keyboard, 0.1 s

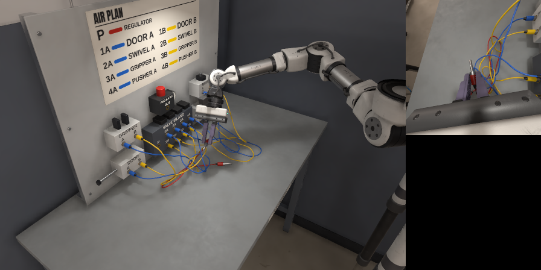R 18 606 830, -16 81 -56, -96 0 29, 13. Base. Camera 1576, 0 57 82, 100 0 0

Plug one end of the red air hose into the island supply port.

> a10 r1 s2 e7 x13
